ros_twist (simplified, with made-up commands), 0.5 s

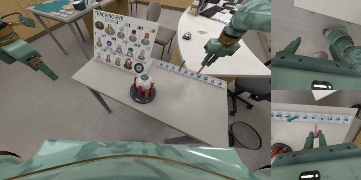R 549 -367 136, 1 0 -100, -14 -99 0, 17. L 382 360 220, -1 0 -100, -42 -91 1, 96. Base. Camera 158 2 479, 52 2 -86, 4 -100 0

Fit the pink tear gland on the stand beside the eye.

right_twist: {linear: {x: -0.074, y: 0.226, z: 0.001}, angular: {x: 0.00, y: 0.00, z: 1.70}}
right_gripper: {position: 0.000}
left_twist: {linear: {x: 0.000, y: 0.000, z: 0.000}, angular: {x: 0.00, y: 0.00, z: 0.00}}
left_gripper: {position: 0.096}
cmd_vel: {linear: {x: 0.000, y: 0.000}, angular: {z: 0.000}}
